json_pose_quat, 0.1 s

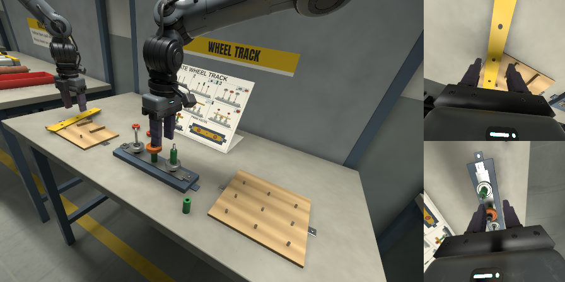R 266 -84 987, 0 0 -100, -100 8 0, 38. L 365 429 906, 0 0 -100, 24 -97 0, 56. Base. Camera -109 -365 1255, 82 30 -49, 41 -90 14
{"right": {"position": [0.266, -0.084, 0.987], "rotation": [0.000, 0.680, -0.733, 0.000], "gripper": 0.038}, "left": {"position": [0.365, 0.429, 0.906], "rotation": [0.002, -0.993, -0.121, 0.000], "gripper": 0.056}, "base": [0.000, 0.000, 0.000]}

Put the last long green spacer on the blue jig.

{"right": {"position": [0.251, -0.112, 0.982], "rotation": [0.000, 0.620, -0.785, 0.000]}}
